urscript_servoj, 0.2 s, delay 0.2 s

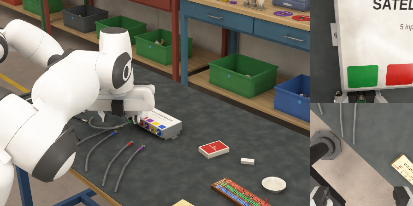R joints 127 -33 -87 108 -33 70 -188, 586 -97 269, 5 10 -99, 84 -54 -1, 80. L joints -2 41 10 91 -8 36 23, 797 280 38, 22 -4 -97, 20 -98 9, 11. Camera 48 -1336 968, 42 80 -44, 88 -48 -3
servoj([2.2079, -0.5828, -1.5184, 1.8909, -0.5758, 1.2217, -3.2879]) # right
rq_move(0) # right
servoj([-0.0393, 0.7069, 0.1701, 1.5921, -0.1447, 0.6293, 0.3969]) # left
rq_move(221) # left

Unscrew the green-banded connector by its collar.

servoj([-0.3252, 0.7423, 0.4576, 1.6732, 0.1416, 0.4830, 0.1104]) # left
rq_move(189) # left
